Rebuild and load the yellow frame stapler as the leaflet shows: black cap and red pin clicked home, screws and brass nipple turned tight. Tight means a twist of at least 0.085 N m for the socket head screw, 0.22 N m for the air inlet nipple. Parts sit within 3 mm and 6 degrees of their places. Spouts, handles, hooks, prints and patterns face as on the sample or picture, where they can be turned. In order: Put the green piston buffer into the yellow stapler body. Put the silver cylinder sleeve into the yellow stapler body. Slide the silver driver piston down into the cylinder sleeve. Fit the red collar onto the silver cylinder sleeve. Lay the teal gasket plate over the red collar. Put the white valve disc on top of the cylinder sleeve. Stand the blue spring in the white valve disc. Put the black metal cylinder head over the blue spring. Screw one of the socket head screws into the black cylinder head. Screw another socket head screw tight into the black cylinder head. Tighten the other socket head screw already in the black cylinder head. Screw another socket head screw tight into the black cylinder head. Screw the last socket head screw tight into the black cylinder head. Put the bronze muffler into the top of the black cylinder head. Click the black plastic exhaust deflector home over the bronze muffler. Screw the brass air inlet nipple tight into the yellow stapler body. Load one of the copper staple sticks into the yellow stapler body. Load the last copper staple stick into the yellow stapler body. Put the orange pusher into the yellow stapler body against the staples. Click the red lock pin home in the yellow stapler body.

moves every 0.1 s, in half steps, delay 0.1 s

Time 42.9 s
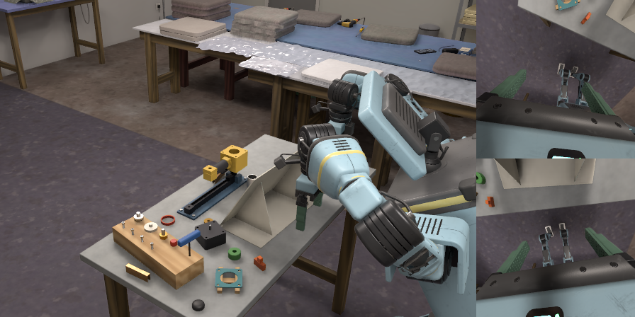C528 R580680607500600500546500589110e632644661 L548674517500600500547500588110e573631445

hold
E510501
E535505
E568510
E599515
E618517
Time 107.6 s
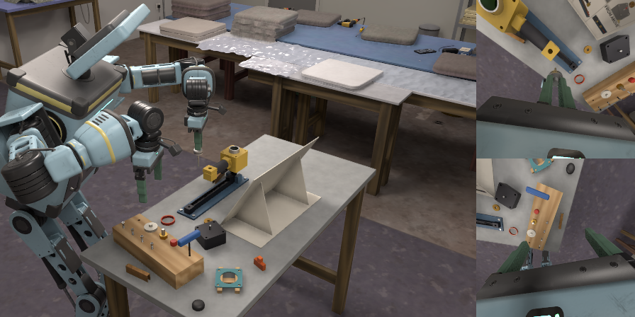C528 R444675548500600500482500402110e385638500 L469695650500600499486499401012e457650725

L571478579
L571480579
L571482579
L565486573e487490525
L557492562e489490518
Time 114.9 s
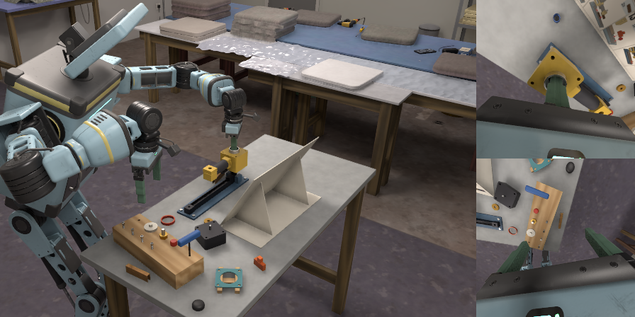C528 R443676548500600500483500402110e385638500 L498718683501600499485500401000e449662742

L500488500e500486502
L498460500
L492448494
L480464489
L463488478
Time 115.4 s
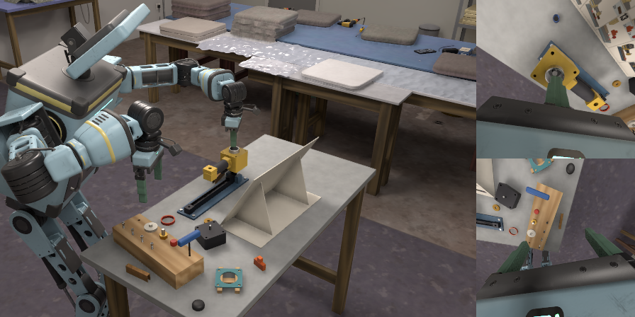C528 R443675548500600500482500402110e385638500 L497710682500600500485500401000e449658742

L447504468
L430520459
L418532451
L414538446500498500500e507514488
L418538443
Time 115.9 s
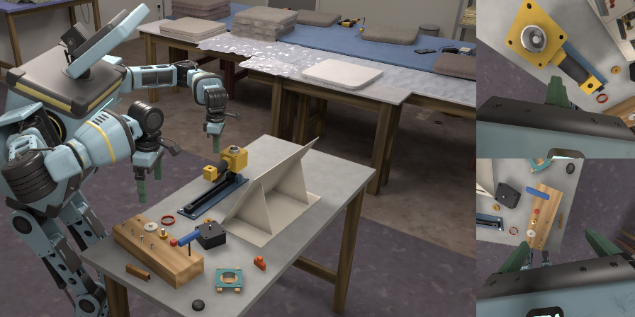C528 R444675548500600500482500402110e385638500 L479714671500600500485500401000e449660743

L421538437
L425538433
L433540427
L439540423
L444540416e523526419
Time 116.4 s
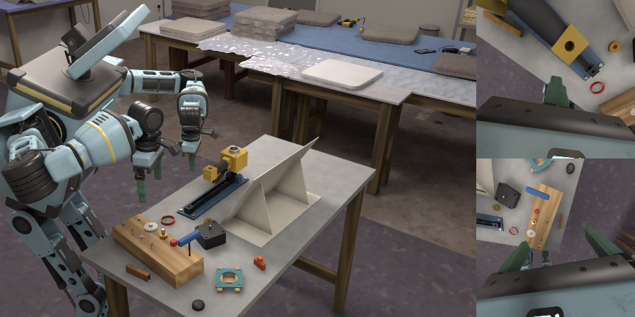C528 R444675548500600500482500402110e385638500 L459724653500600500486500401000e454666732

L450538412
L458536410500498500500
L462538410
L464538411
L466538417e494524412
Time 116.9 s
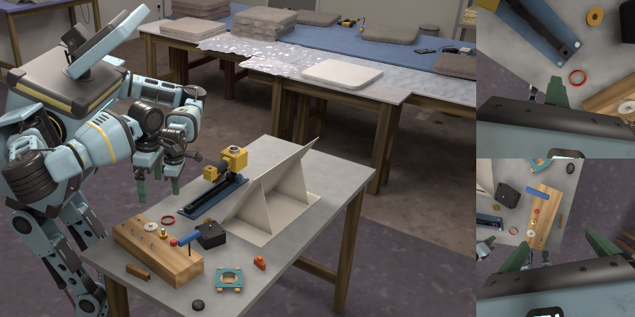C528 R444675548500600500482500402110e385638500 L447734629500600500487500401000e458674707

L473538433
L482536453
L491530476
L498522492
L500512498
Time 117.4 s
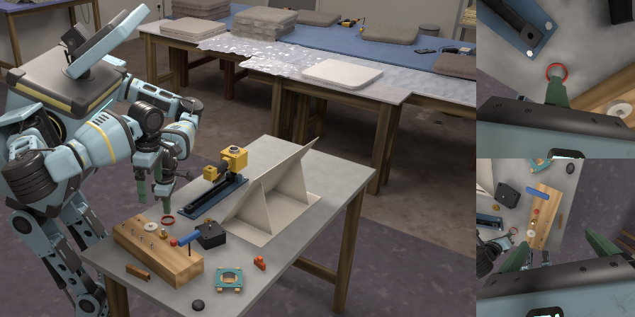C528 R444675548500600500483500402110e385638500 L441743615500600500487500401000e456680691

hold
hold
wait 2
L500500500500500500540
L500500500500500500540
L500500500500500500540
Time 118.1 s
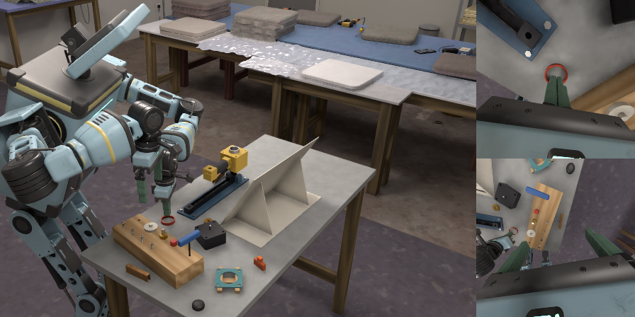C528 R444675548500600500482500402110e385638500 L441744615500600500487500401007e456681691

L500500500500500500540
L500502500500500500533
hold
hold
hold
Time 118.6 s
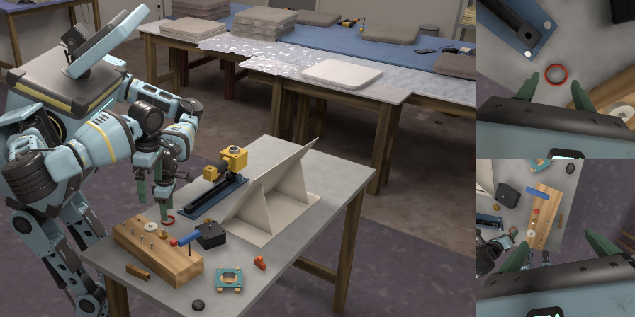C528 R444675548500600500482500402110e385638500 L441745615500600500487500401062e456681691

L500506500
L502518498
L502528496
L500530498
L500522500
L500510500
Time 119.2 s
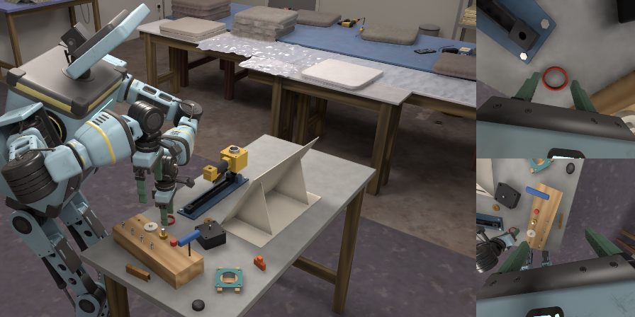C528 R444675548500600500482500402110e385638500 L442750615500600500487500401062e455684690

hold
hold
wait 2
L500500500500500500482
hold
hold
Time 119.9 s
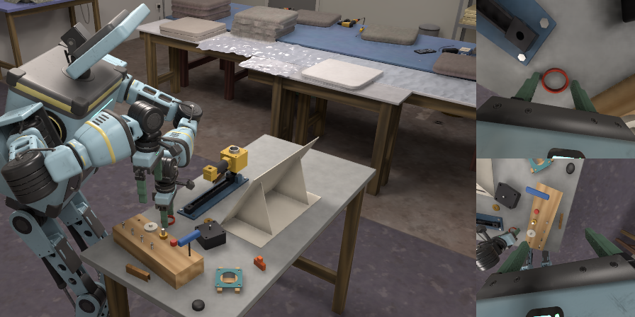C528 R444675548500600500483500402110e385638500 L442751615500600500487500401059e454685690

hold
L500494500
L500484500500500500493
L500462500
L500434500500500500504e514462499
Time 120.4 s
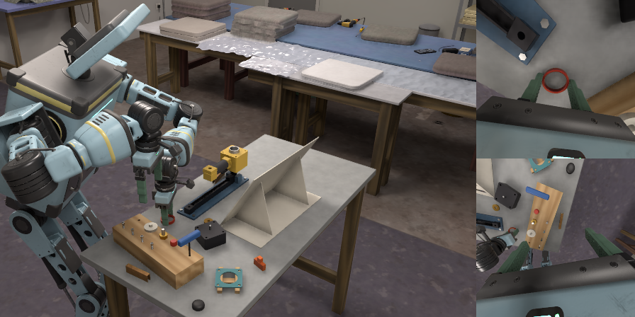C528 R444675548500600500483500402110e385638500 L442749615500600500487500401049e455684690

L502414502e516450501
L504410506502498502500e514452505
L513418515e513456515
L521432527500498500500
L534446543
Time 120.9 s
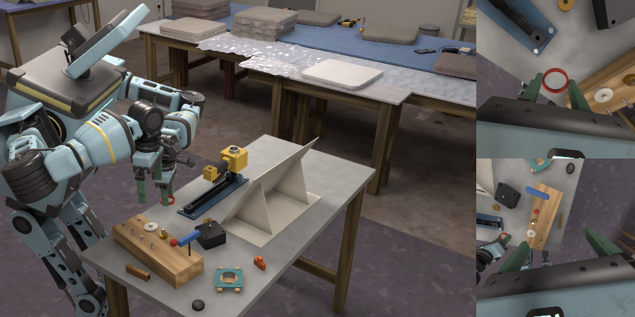C528 R444676548500600500482500402110e385638500 L443728616500600500488500401049e458673692

L546460556
L557470568
L565478575
L567482579500498500500
L567480581e489480579
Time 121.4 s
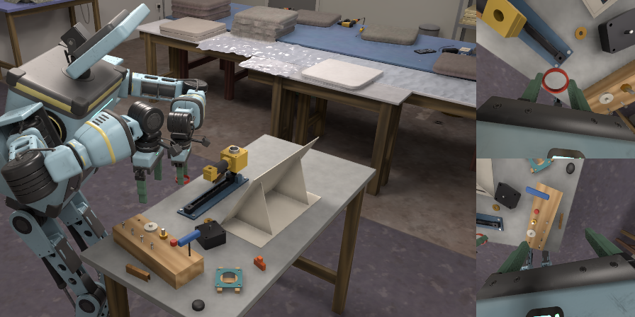C528 R444676548500600500483500402110e385638500 L456718632500600500488500401049e459666709

L567480581502498500500e487478573
L567480579e485482567
L567482579e483486561
L567480579500498500500e480486557
L567480581e480486551
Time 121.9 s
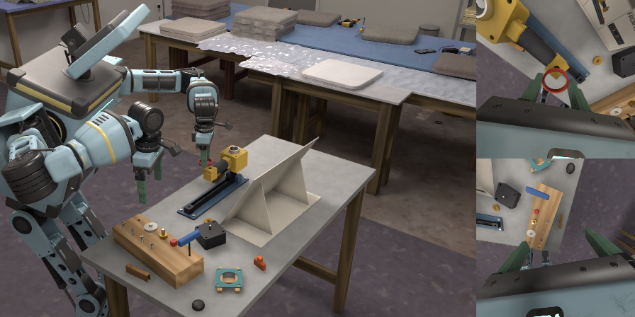C528 R444676548500600500482500402110e385638500 L475712654500600500490500401049e456662729

L567480581e482486543
L565482577e483488535
L561486571500498500500e487490527
L551496560
L538508546
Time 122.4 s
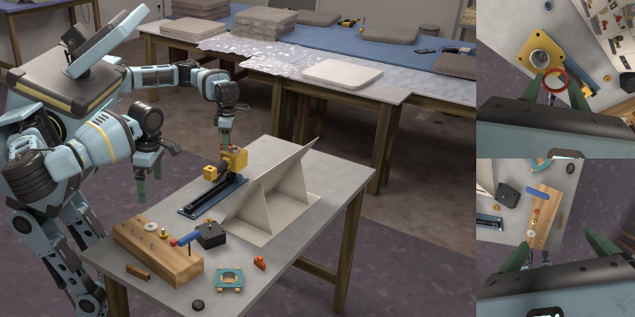C528 R444675548500600500482500402110e385638500 L493707676500600500491499400049e451658740

L525514529
L511518514
L502514504
L500508500
hold
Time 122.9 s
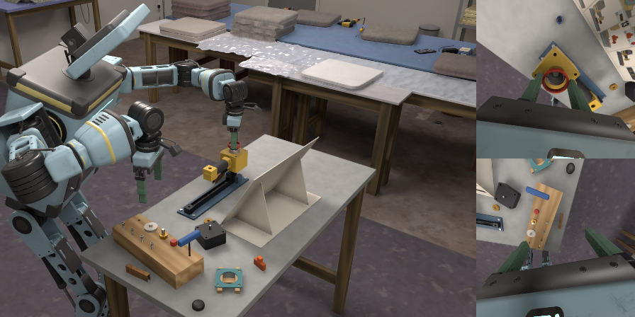C528 R444675548500600500482500402110e385638500 L499711683500600500491500400049e449660742

hold
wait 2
L500504498
L498510498
L498514500
L502514500
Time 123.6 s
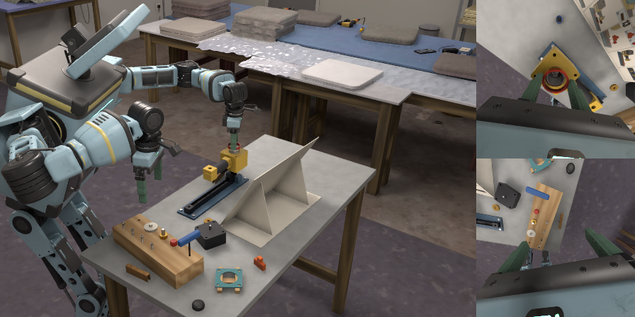C528 R444675548500600500483500402110e385638500 L499712683500600500491500400049e450660742

L502518500
L500522500
L498516500
hold
hold
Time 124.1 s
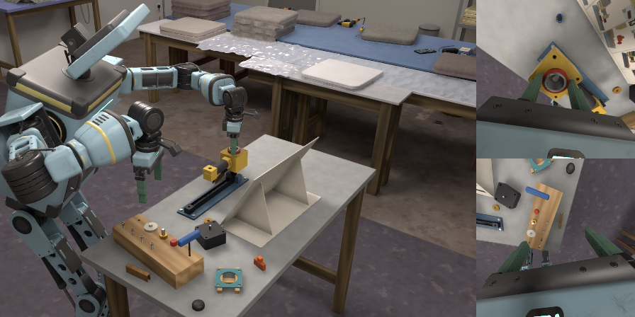C528 R444675548500600500483500402110e385638500 L499716683500600500491500400049e449662742

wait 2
L500510500500500502490
L500516500
L500524500
L500534500
L500540500
L500546500
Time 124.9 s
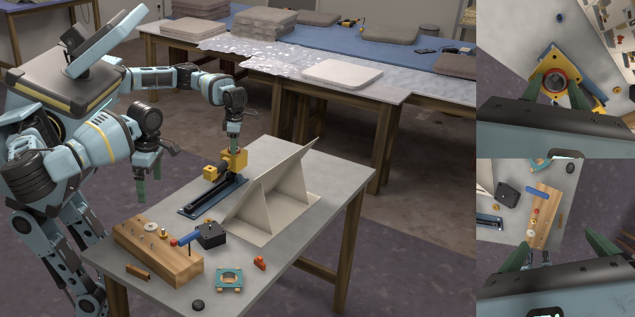C528 R443675548500600500483500402110e385638500 L499716683500600500491500400049e449663741

L500548500
hold
hold
hold
hold
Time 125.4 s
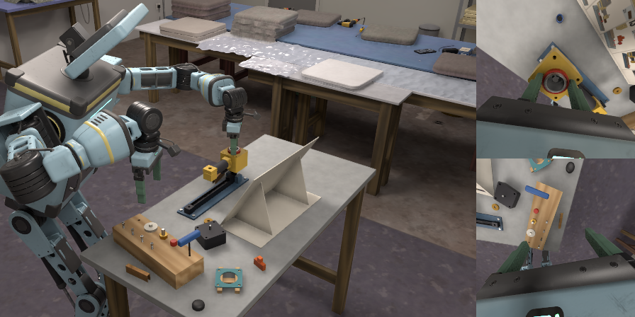C528 R443676548500600500483500402110e385638500 L499717683500600500491500400049e449663741

L500546500
L500548500
hold
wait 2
L498534500500500502500
L498522500
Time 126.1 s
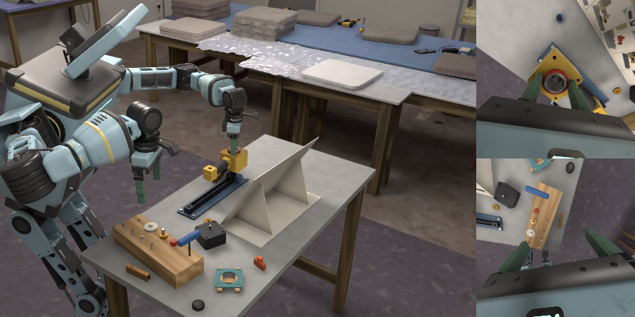C528 R443675548500600500483500402110e385638500 L499717683500600500491500400049e449663741

L498512500
L498504500
L498502500e502492498
hold
hold
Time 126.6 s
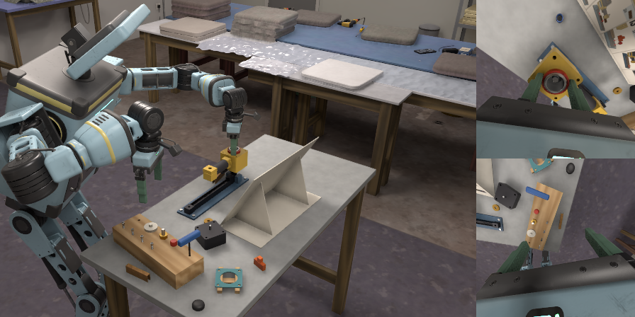C528 R444675548500600500482500402110e385638500 L499717683500600500491500400049e449663742

hold
R500502500500500500482 L500502500500500500511
hold
hold
hold
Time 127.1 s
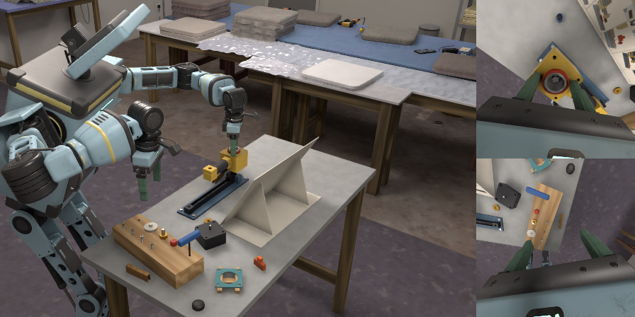C528 R444675548500600500483500402092e385638500 L499717683500600500491500400060e449662742

L500500500
R504494500500508502500 L500488500
R510488500500518500500 L498474500
R520500497500526500500 L492466502
R532520495500532500500 L482466509
R542540494500534500500 L461468520
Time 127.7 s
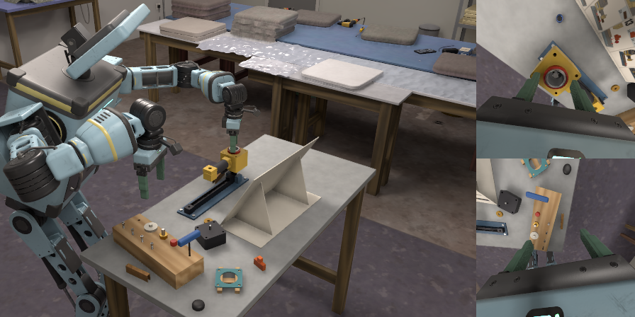C528 R446674547500600500471500404092e386637501 L498712683500600500491500400060e449660743

R548554494500536500500 L439472531
R550562494500536500500 L422480539
R552566494500536500500 L416486542
R554568494500536498500e533516515 L425492535e454490552
R554570492498536498500e533514517 L439496529
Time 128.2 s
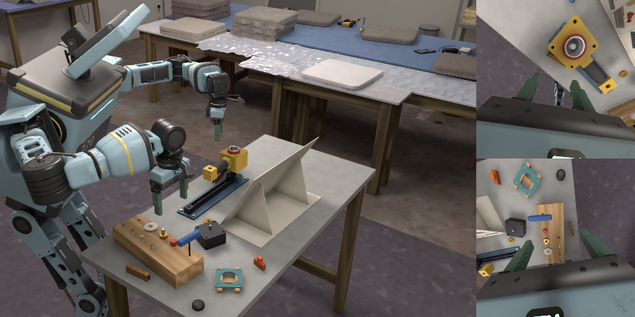C528 R459688546499600500441500419092e394642504 L481705691500600500491500400060e440658756

R554570492498538500500 L459496520
R554568492500538500500 L476498511
R554568492500536498500 L490500504
R554568492500536498500 L496502502
R552568494500536498500
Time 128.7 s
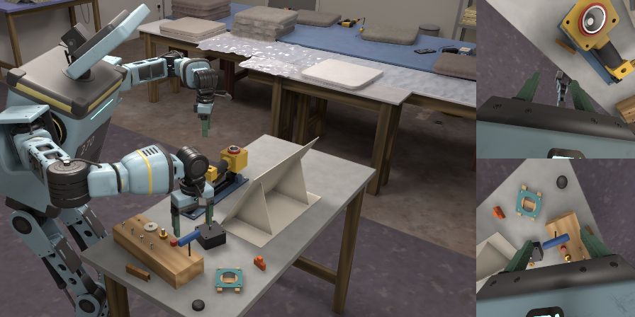C528 R473707544499600500417499445092e404648509 L471704696500600500491500400060e433657762

R552568494500536498500
R552568494500536500500
R554568492498536500500
R552570492498536498500
R550568494500536498500
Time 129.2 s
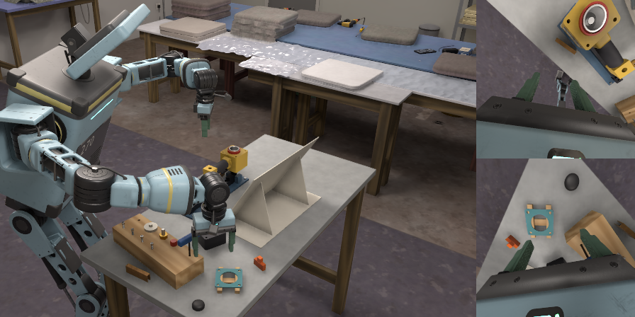C528 R488726542499600500403499477092e415657519 L471704696500600500491500400060e433657763

R542564494500528498500
R532556497500520498500
R516540497500512500500
R506526500
R502512500
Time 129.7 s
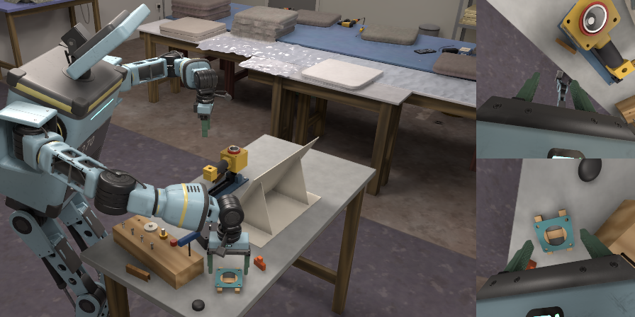C528 R498742541499600501400499500092e423667530 L471704696500600500491500400060e433657763

hold
hold
R500500500
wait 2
R498512506
R499524512500498500500
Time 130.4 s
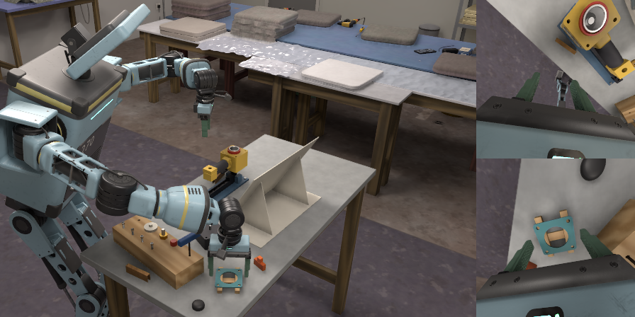C528 R498743541500600500400500500092e424668531 L471704696500600500491500400060e433657763

R499528512
R500524504
R500516500
hold
hold
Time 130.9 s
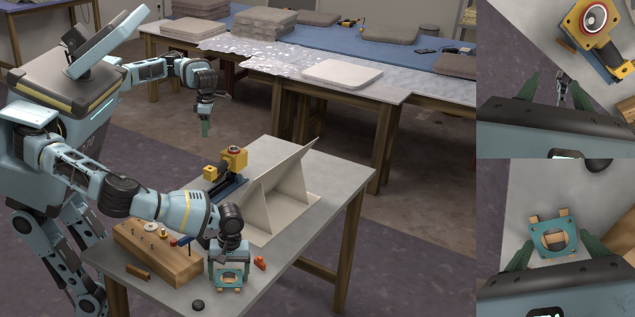C528 R498749543500600500400500499092e424671533 L471704696500600500491500400060e433657763

hold
hold
R500500500500500500486
hold
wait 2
R500494500 L498494502
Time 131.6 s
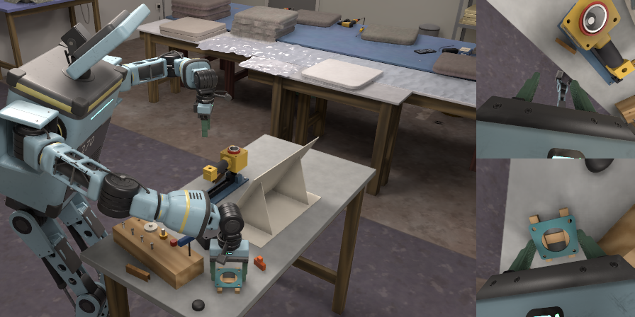C528 R498749543500600500400500499080e424671533 L471704696500600500491500400060e433657763

R500482500 L494484504
R500460500 L485482515
R500434500 L467488531
R500412502e493446480 L456500542
R498400502 L452510546
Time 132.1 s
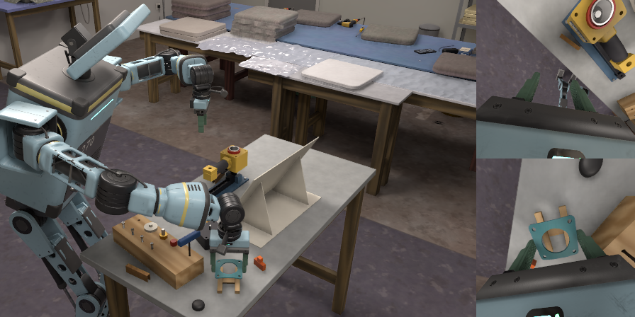C528 R498738542500600500400500499079e424666531 L466701701500600500491500400060e429656766

R496404508 L460514540
R495418516500500500500 L471512527
R491434528 L485506513
R488450543 L496502504
R481466561
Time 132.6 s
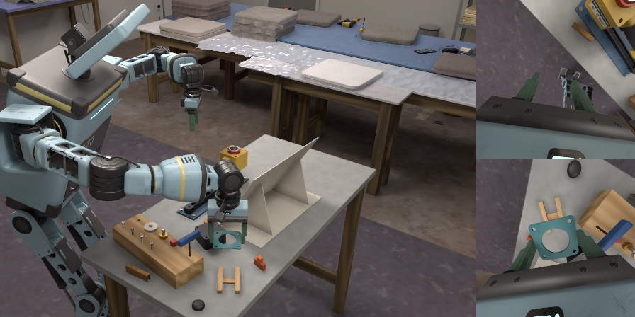C528 R496716547500600500400500499079e422653526 L458703708500600500491500400060e418656773

R475480579
R470490591
R468494599
R468496601500500500500
R468498599e519488529
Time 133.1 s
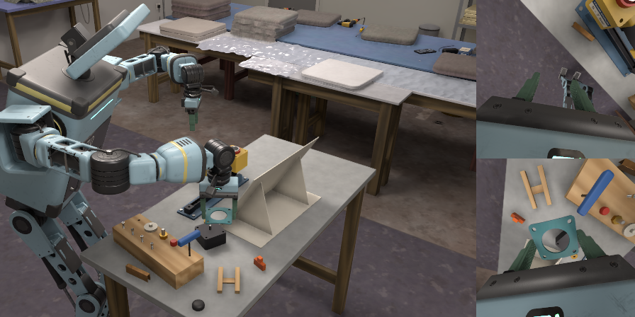C528 R488711571500600500400500499079e423650528 L458703708500600500491500400060e418656773

R472498589
R475498573
R482498553
R489498532
R495498518 L498500500
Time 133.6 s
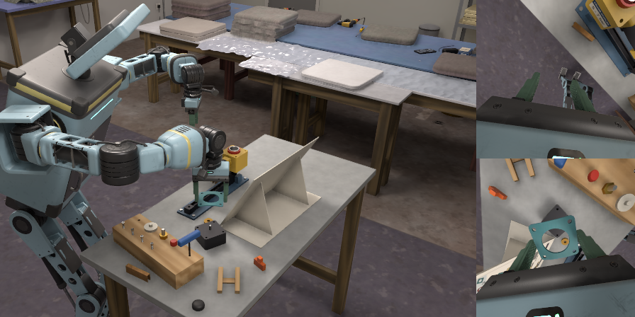C528 R481711590500600500400500499079e427648535 L458703708500600500491500400060e418656773

R498500508
L500500500
hold
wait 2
B500502498
B500506496
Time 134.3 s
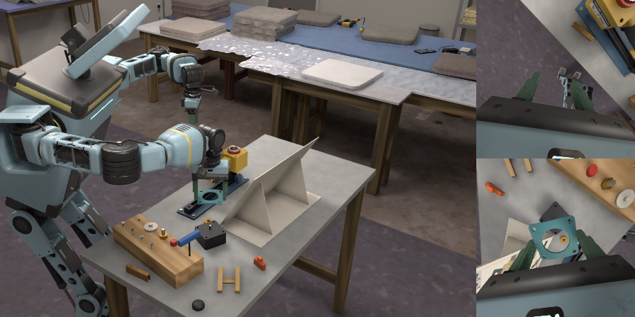C528 R481711592500600500400500499079e428648536 L458703708500600500491500400060e417656774

R500500500 B500509494
B500511492
B500514490
B500517488
B501519486
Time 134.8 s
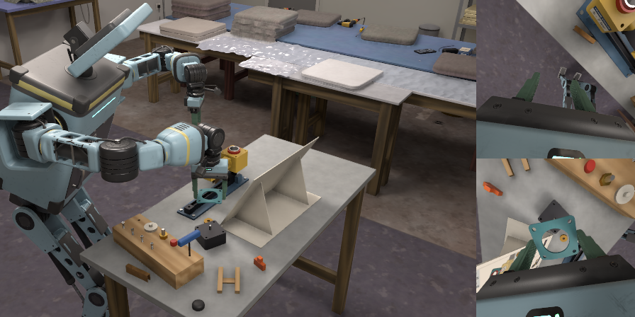C528 R480711594500600500400500502079e426648539 L461703711500600500488500401060e422656777

B501521485
B500523483
B500526481
B501528480
B501530479
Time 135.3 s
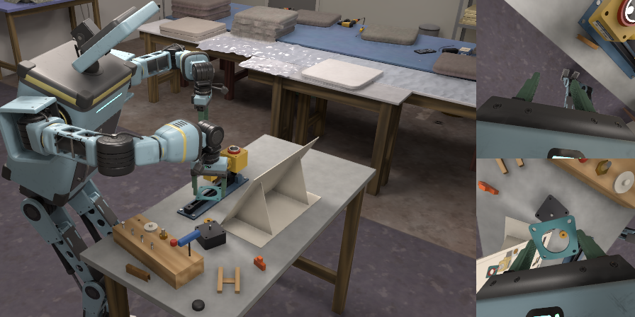C528 R480711598500600500400500509079e422648547 L468703716500600500482500402060e433656784

B501532477
B501534475
B501535475
B501536474
B501537473
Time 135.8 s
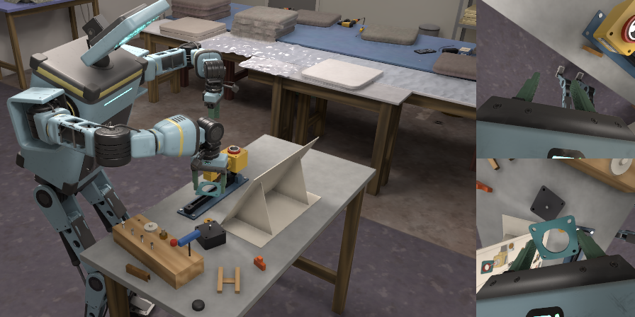C528 R480711605500600500402500518079e418648558 L479703723500600500473500404060e449656794

B501538473
B501539472
B501539472
B501539471
B502539471
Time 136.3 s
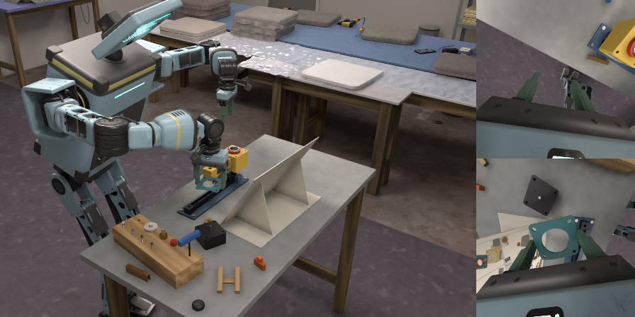C528 R480711612500600500404500528079e413648572 L492703730500600500463500407060e470656803

B502540472
B501539472
B501539472
B501538473
B501537474
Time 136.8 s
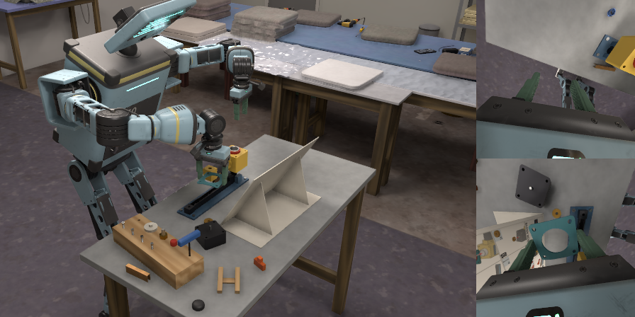C528 R482710620500600500408500538079e411648587 L506703736500600500453500412060e492656811

B501535474
B501534475
B501533476
B501532477
B501530479
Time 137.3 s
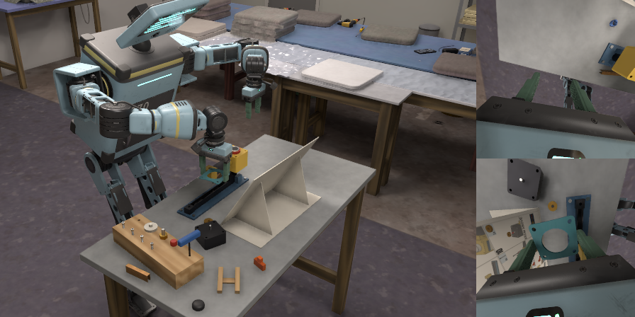C528 R483711626500600500412500547079e410648601 L519703739500600500445500417060e512656815

B501527480
B500525482
B500523483
B500521485
B501518487
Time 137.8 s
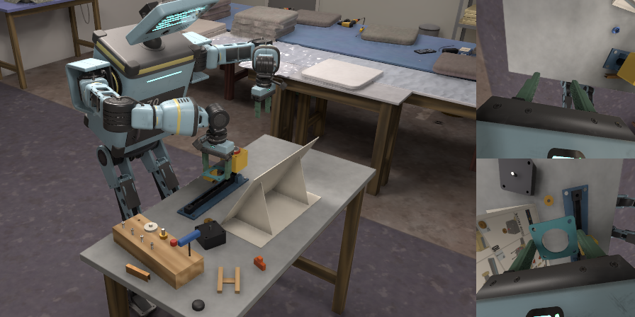C528 R485710631500600500415500553079e410648611 L528703741500600500439500421060e528656818

B501516489
B500513490
B500510492
B500508495
B500505497
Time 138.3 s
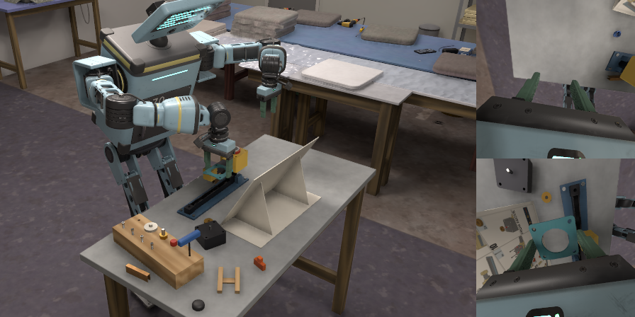C528 R486710633500600500417500556079e410648617 L534703742500600500436500423060e537656818

hold
hold
hold
hold
hold
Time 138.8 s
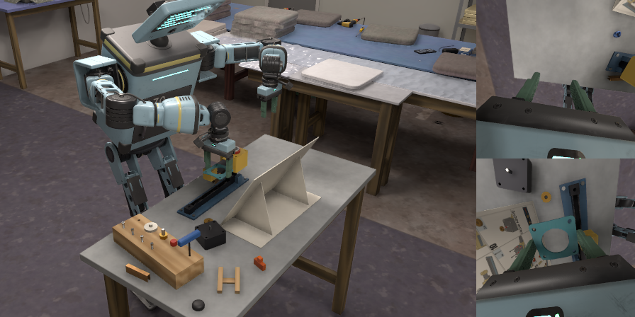C528 R486711633500600500418500557079e411648618 L534703742500600500436500423060e538656818

R502490503
R502480509
R505476524
R511478542
R521484564
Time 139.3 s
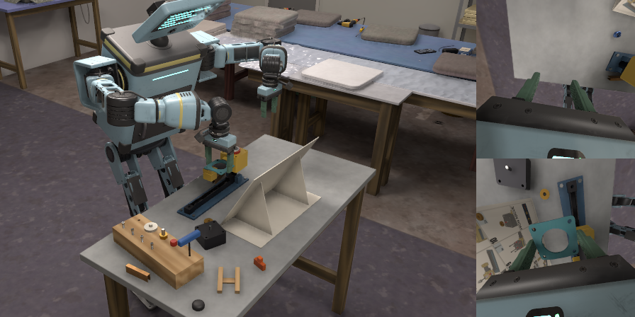C528 R487707637500600500418500557079e411646618 L534703742500600500436500423060e538656818

R526492583
R529500594
R528502597500502500500
R528504597
R527504595
